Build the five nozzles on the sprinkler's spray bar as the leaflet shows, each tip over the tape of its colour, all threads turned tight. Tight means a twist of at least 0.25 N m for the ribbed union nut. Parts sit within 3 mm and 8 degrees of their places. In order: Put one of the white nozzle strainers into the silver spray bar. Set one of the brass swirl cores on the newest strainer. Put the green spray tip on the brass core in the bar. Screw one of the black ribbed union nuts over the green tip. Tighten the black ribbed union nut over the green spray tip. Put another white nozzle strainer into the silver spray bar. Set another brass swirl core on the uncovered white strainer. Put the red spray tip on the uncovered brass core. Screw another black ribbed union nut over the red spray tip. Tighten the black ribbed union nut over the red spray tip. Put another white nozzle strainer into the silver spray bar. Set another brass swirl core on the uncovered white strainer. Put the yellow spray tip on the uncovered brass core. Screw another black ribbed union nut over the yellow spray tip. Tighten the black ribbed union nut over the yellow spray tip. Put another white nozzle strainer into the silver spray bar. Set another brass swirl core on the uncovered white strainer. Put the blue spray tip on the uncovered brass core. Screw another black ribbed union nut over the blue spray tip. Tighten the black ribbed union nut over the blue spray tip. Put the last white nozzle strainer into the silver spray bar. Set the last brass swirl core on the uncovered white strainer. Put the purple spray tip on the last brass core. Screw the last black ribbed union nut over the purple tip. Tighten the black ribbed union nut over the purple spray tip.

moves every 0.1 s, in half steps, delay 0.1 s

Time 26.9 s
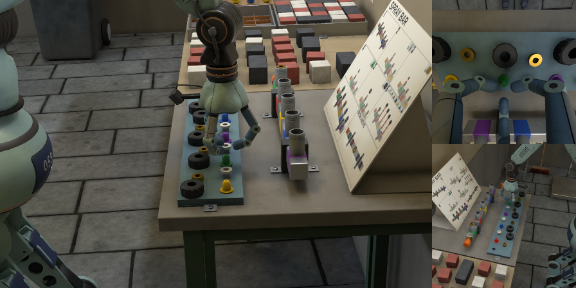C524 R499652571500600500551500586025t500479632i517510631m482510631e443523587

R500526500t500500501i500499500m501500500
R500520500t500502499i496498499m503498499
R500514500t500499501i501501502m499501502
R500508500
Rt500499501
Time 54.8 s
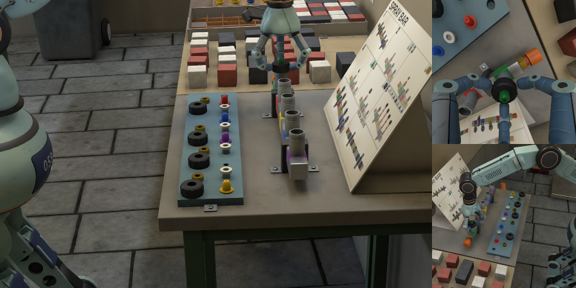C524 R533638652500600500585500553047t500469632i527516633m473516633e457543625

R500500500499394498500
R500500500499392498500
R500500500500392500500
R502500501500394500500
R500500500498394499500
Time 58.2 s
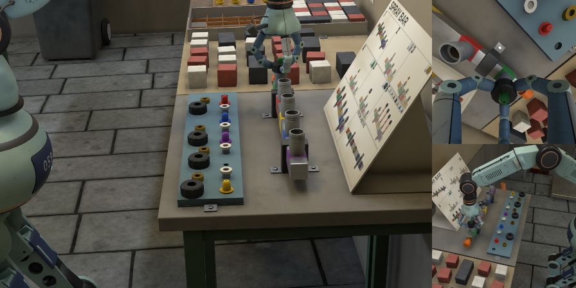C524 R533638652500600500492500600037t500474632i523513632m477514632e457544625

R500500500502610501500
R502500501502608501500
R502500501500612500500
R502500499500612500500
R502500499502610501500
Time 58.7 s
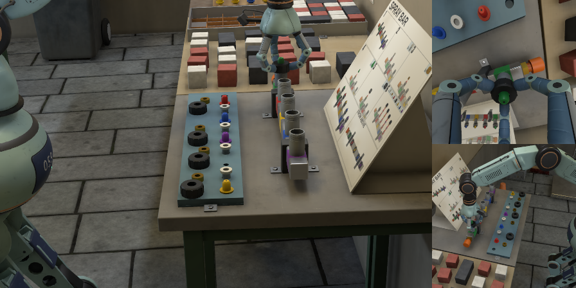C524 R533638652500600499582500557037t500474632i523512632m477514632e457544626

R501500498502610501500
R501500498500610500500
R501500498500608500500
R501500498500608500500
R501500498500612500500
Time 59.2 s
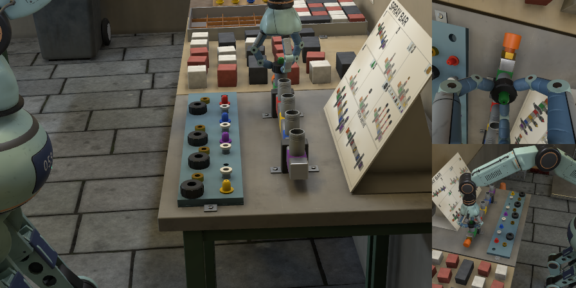C524 R533639652499600499591500459037t500474632i523512632m477514632e457544625

R501500498501610498500
R501500498501608498500
R501500498502610501500
R501500498502612501500
R500500500500610500500
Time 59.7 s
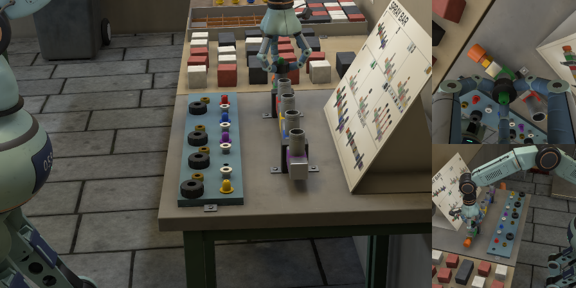C524 R533639652500600500510500401036t500474632i523512632m477514632e457544625

R500500500500612500500
R500500500500610500500
R500500500500602500500
R500498500500564500500
hold
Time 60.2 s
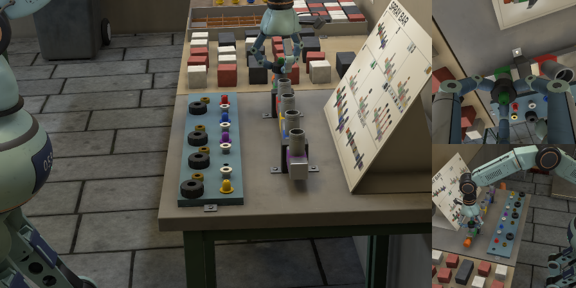C524 R533639652500600500420500440036t500474632i522513632m477514632e457544625

Rt500510494i487493492m513491492
R500498500500500500500t500509495i488494494m511492494
Rt500506497i492496496m508494496
R500500500500492500500t500502499i497498499m503498499
R500500500500484500500t500499500i501500500m499500500
R500500500500478500500t500497500i503501500m498502500
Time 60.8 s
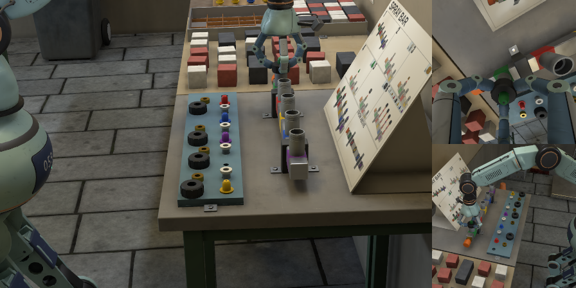C524 R533639652500600500416500446037t500473632i522513633m476513633e457544625

R500500500500468500500t500495500i504502500m497502500
R500500500500440500500
R500500500500410500500t500498500
R500500500498394499500i501501500
R500500500498392499500
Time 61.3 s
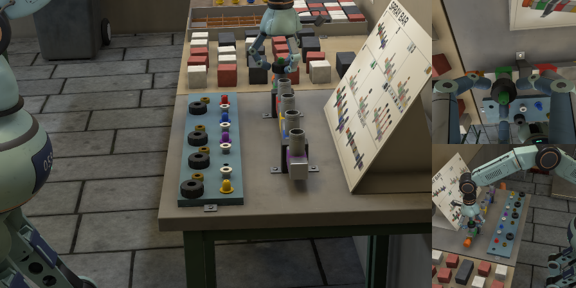C524 R533639652500600500451500413046t500468633i527515633m473516633e457544625

R500500500500392500500
R500500500500394500500
R500500500500394500500
R500500500500392500500
R500500500500392500500
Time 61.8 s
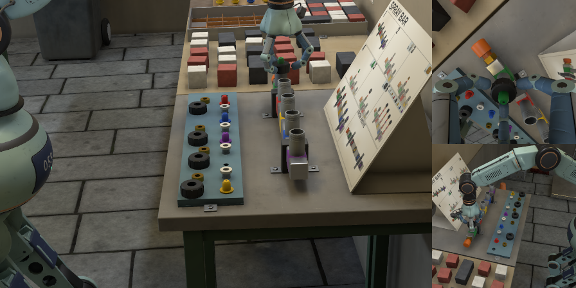C524 R533638652500600500548500412047t500468632i527516633m473516633e457544625

R500500500500394500500
R500500500500392500500
R500500500501392498500
R500500500501394498500
R500500500498392499500
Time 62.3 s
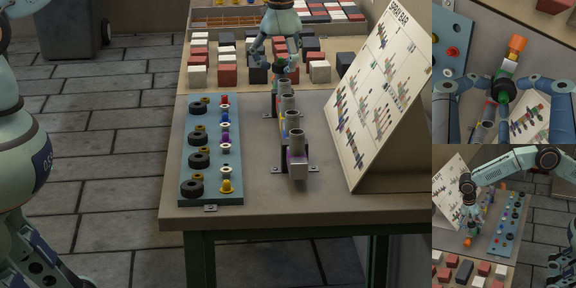C524 R533639652500600500600500494047t500468632i527516633m473516633e457544625

R500500500498392499500
R500500500500394500500
R500500500500392500500
R500500500500392500500
R500500500498392499500
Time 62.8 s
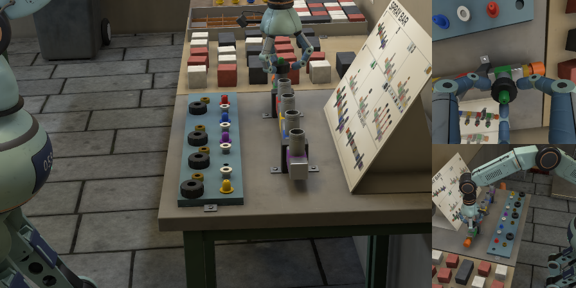C524 R533639652500600500557500582047t500468632i527516633m473516633e457544625

R500500500499392498500
R500500500500392500500
R500500500500394500500
R500500500500392500500
R500500500500394500500
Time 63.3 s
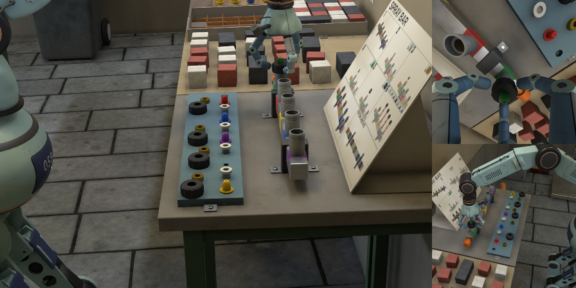C524 R533639652500600500460500592047t500468632i527516633m473516633e457544625

R500500500501392498500
R500500500501394498500
R500500500498394499500
R500500500498400499500
R500500500500436500500
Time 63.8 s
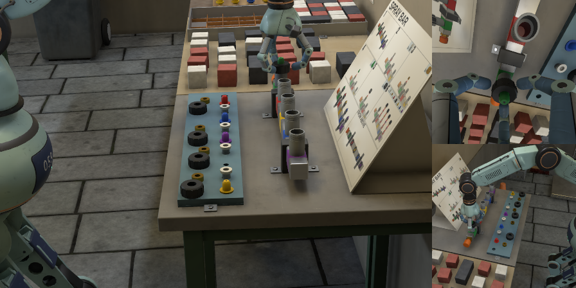C524 R533639652500600500401500515047t500468632i527516633m473516633e457544625

hold
R500500500500496500500
hold
hold
R500500500500504500500t500504500i495497500m505497500
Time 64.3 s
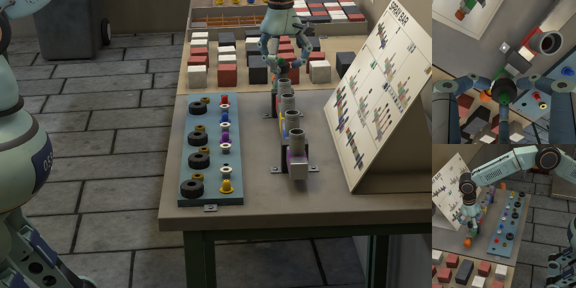C524 R533639652500600500401500486047t500468632i527516633m473516633e457544625

R500500500500516500500
R500500500500552500500
R500500500500590500500t500506500i500500499m500500499
R500500500500606500500
R500502500500610500500t500502499i495498498m505497498
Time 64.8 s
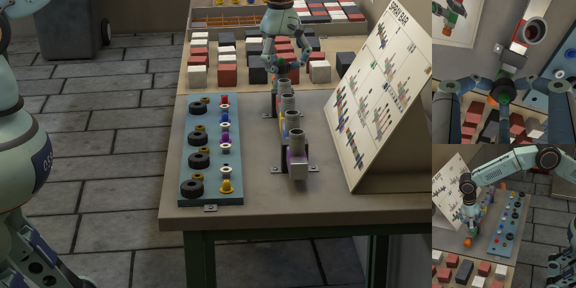C524 R533638652500600500403500523040t500473633i524513633m476515633e457544625

R498502499500610500500t500506496i488494494m512493494
R498500499502610501500t500510494i482491490m517490490
R500500500502610501500t500512493i482491489m517490489
R500500500500612500500i483491490m517490490
R500500500500612500500t500511494
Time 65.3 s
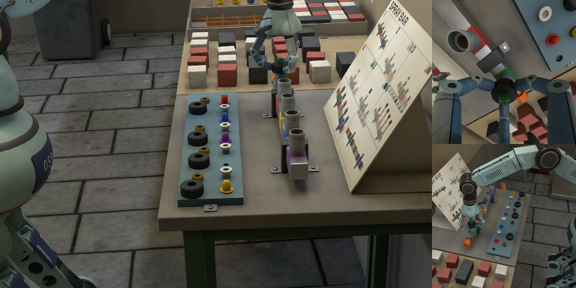C524 R533639652500600500471500596037t500474632i523513632m477514632e457543625

R502500501502610501500
R502500501502610501500
R502500501502612501500
R502500501500610500500
R502500501500610500500
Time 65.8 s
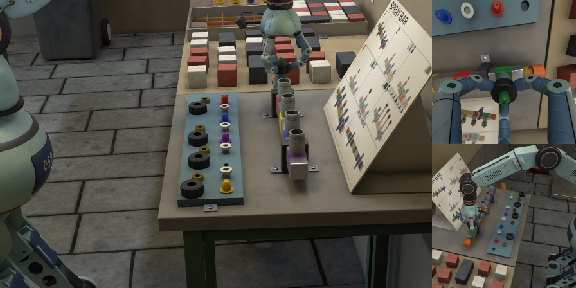C524 R533639652500600500568500573037t500474632i523512632m477513632e457544625

R500500500502612501500
R500500500502612501500
R500500500500500500500i481495490m515489491
Rt500512494i479499490m513486491
hold
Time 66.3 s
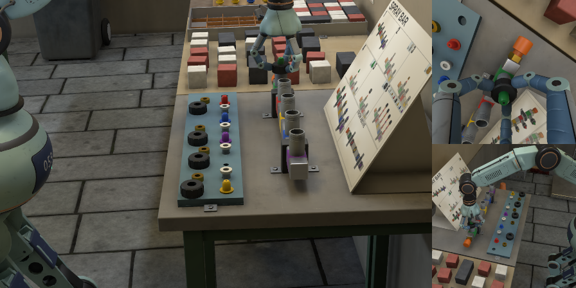C524 R533639652500600500599500511037t500474632i524509632m479516632e457544625

hold
hold
R501500496500502500500
R501500496500518500500t500513493m517487489
R501500496500534500500
R501500496502532501500
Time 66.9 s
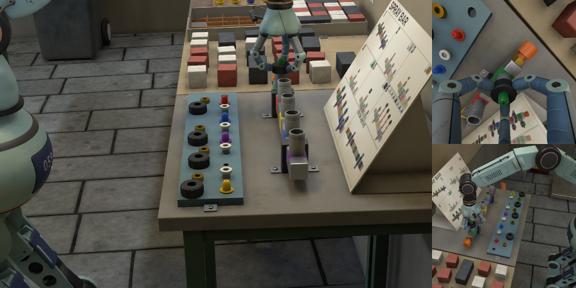C524 R533639652500600499599500515037t500474632i523510632m477516633e457544626

R501500496502524501500i479498490m516485489
R501500498500514500500
Ri478500489m514483489
hold
Ri477501489
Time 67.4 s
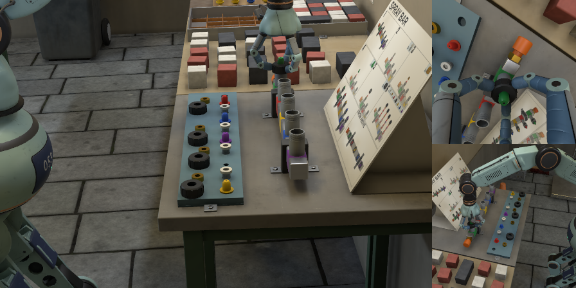C524 R533639652500600500600500498036t500474632i524508632m479517632e457544625

Rt500509495i483498492m513489493
Rt500503498i494500498m504495498
Rt500499500i501500500m499500500
Rt500497500i502502500m497501500
Rt500495500i503503500m496502500
hold
Rt500498500i502502500m498501500
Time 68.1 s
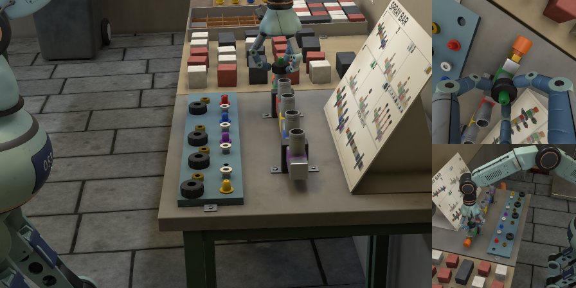C524 R533639652500600500600500497044t500470632i528510633m476519633e457544625

Ri501503500m499499500
R500498500i499504500m499498500
R500482500m499497500
R498462499i499503500m499498500
R485444494500490500500
R469438486500478500500
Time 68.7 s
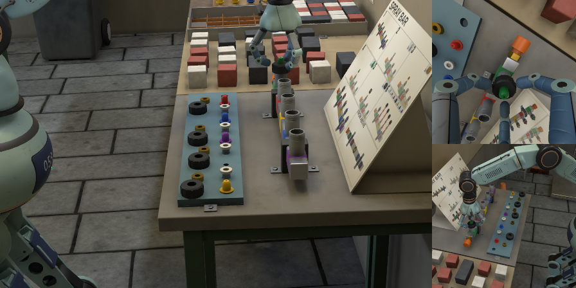C524 R533635652500600500600500497047t500469632i528515633m473517633e456542625

R442454477500462500500
R420480468500444500500t500499500
R410500465500434500500
R412516466499430502500
R420538468499428502500
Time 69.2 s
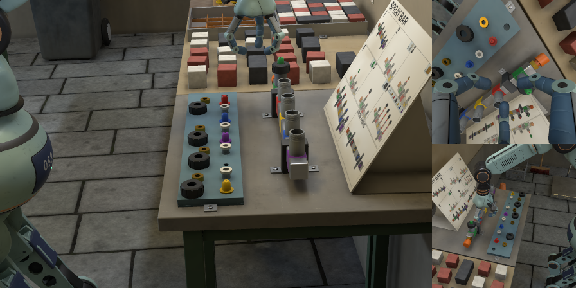C524 R516626645501600500593499538047t500468632i528516633m473516633e443524619

R433558474499430502500
R453572482498440501500
R472578490498452499500
R485566495500470500500
R494544498500488500500
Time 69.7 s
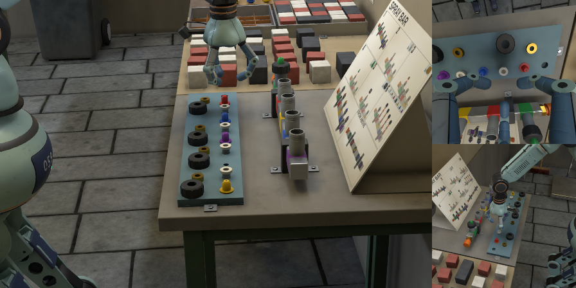C524 R500642639500600500556500583048t500468632i528516633m473516633e439520617

R499522498
R500508500
R502500501500500500500
hold
hold
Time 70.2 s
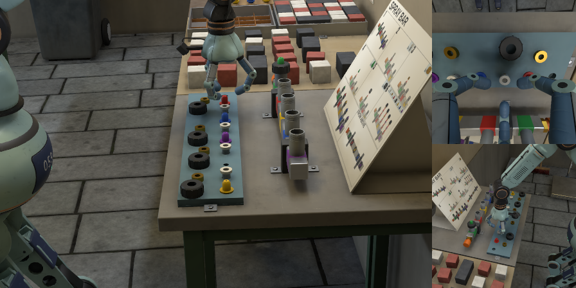C524 R499648639500600500551500586048t500468632i528516633m473516633e442523618

hold
hold
R499514502t500504500i496498499m503497499
R497528503
R497532503i495498500m504497500
R499530502t500505500i496498500m504498500
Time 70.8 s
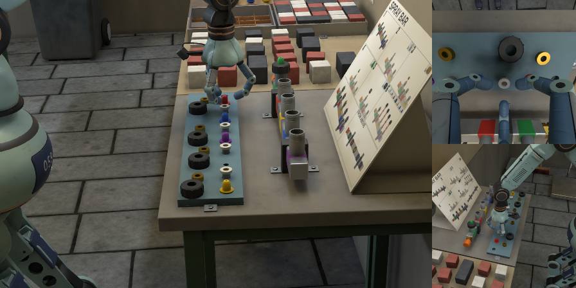C524 R499652639500600500551500586041t500471632i525514632m475514632e443524619

R500524500t500503499i498499499m502499499
R500520500t500507497i493496496m507496496
R500514500t500501500i497498499m503498499
R500508500t500505498i492495496m508495496
R500504500t500499501i500500501m500500501
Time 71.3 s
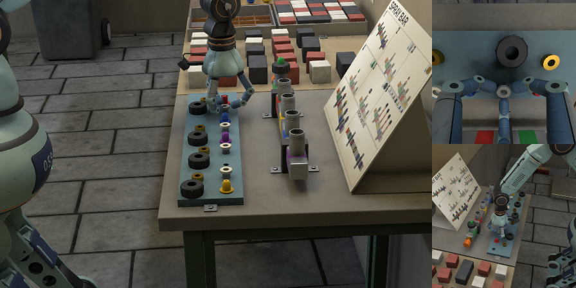C524 R499657639500600500551500586028t500477631i518511630m481511630e446528620

Rt500498502i503502503m497502503
Rt500497502
Rm497502502
Rt500506500i496498500m504498500
hold
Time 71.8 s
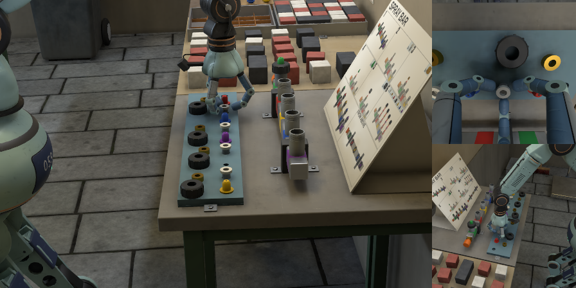C524 R499658639500600500551500586031t500476633i520512633m480512633e447528620

Ri496497500
Rt500504500i496497500m504497500
Ri496497500m504497500
Rt500499499i498499499m501499499
Rt500501498i496498497m504498497
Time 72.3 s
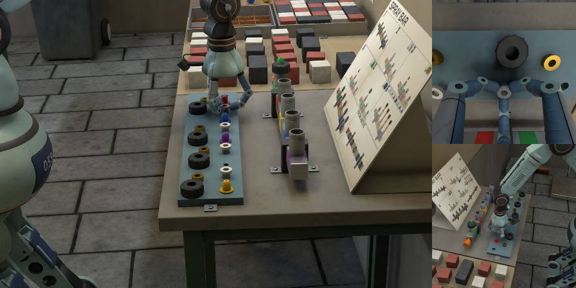C524 R499657639500600500551500586019t500482633i515509633m484509633e447528620

Rt500503497i493497495m506497495
R500498500t500504497m507497495
R500482500i494497496m506497496
R500460500
R500434500500504500500
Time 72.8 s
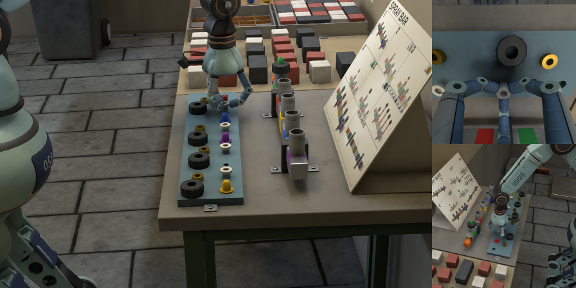C524 R499655639500600500551500586018t500482631i514508632m485508631e446527620

R504416499500508500500i495497497
R514408496502514501500
R524408490502522501500
R544416486500526500500
R562428481499528502500
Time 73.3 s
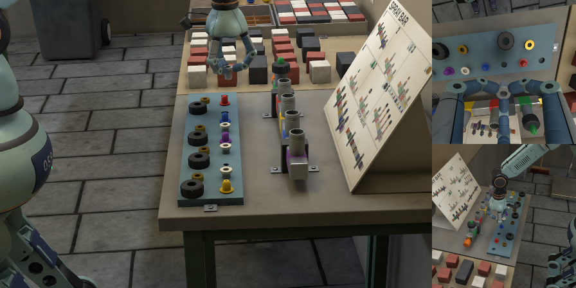C524 R503632638501600501562499579018t500482631i514508632m485508631e437518616

R578454475499528502500
R588478472500526500500
R590494470500524500500
R583502473500520500500
R564508481
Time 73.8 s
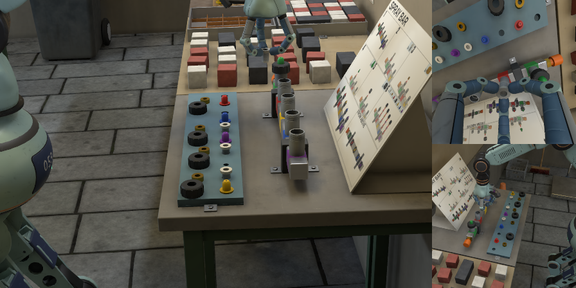C524 R525623631499600501579500561018t500482631i514508632m485508631e445525614

R541510487499504498500
R519508493
hold
R500500500
hold
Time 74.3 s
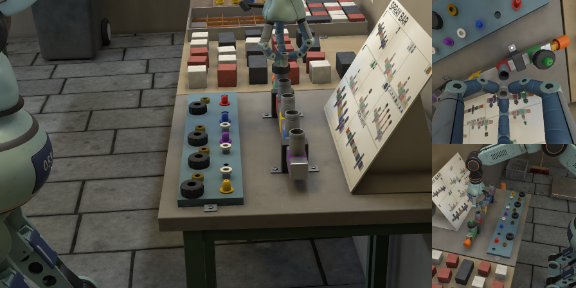C524 R533624628500600500581500558018t500482631i514508632m485508631e452533613

hold
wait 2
R499522502
R499542502
R500546500
R500540500
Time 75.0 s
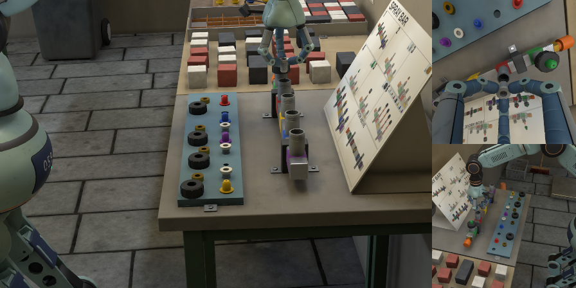C524 R533629628500600500581500558018t500482631i514508632m485508631e453534613

R500534500t500503499i495496497m505496497
R500524500
R500516500
R500510500
hold
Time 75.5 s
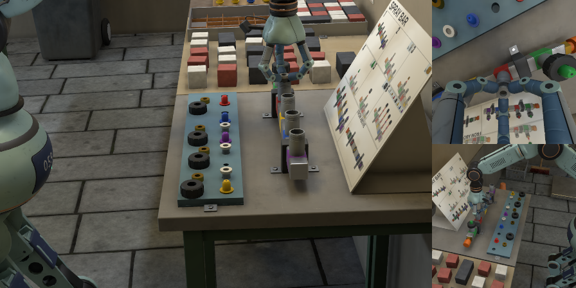C524 R533637628500600500581500558018t500482632i515507632m485508631e455537614

R500502500
hold
hold
Ri496498498m504498498
Rt500501499i499499499m501499499
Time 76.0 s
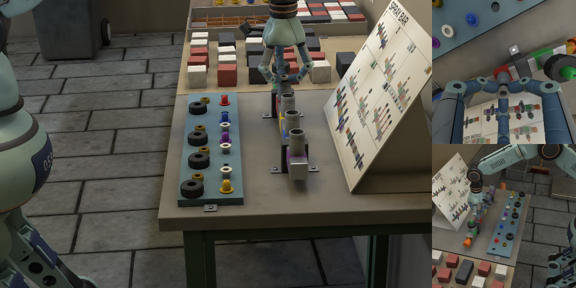C524 R533638628500600500581500558018t500482632i515507632m485508631e456537614

Rt500499500i501500500m499500500
Rt500497500i503501500m497501500
Rt500495500i504502500m496502500
hold
Rt500498500i503502500
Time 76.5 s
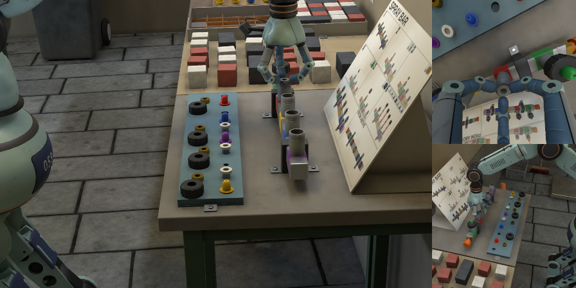C524 R533638628500600500581500558025t500478632i518509632m482509631e456537614

Ri503502500m499501500
R502496501t500500501i502502501m499502501
R500482500
R495466503t500499501
R475456515500502500500i500501500
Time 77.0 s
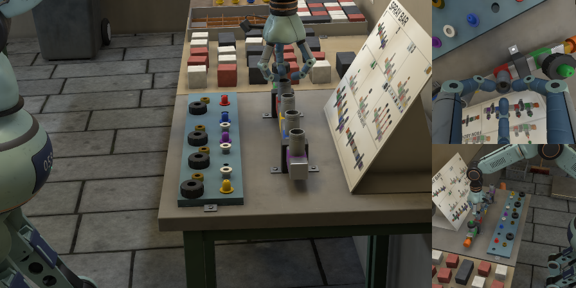C524 R533635629500600500581500558031t500477632i521511632m480511632e455537614

R451456531500506500500
R429470544500510500500
R419484549499516502500
R416496550501520502500
R418504551501522502500
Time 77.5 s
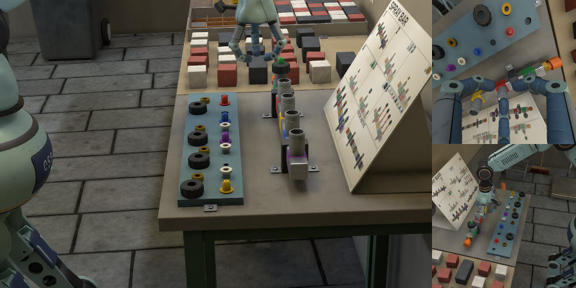C524 R517627639501600500587500550032t500476633i521512632m480512633e444524616

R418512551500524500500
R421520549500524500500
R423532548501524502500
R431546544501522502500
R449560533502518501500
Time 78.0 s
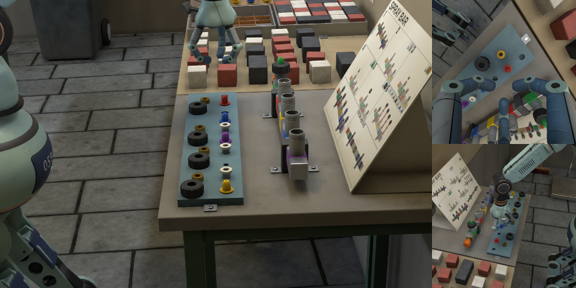C524 R495633652500600500596500529032t500476633i521512632m480512633e434517621

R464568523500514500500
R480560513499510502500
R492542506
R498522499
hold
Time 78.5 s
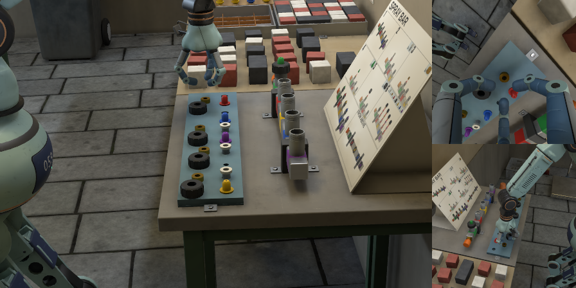C524 R488648657500600500598500520032t500476633i521512632m480512633e437521626

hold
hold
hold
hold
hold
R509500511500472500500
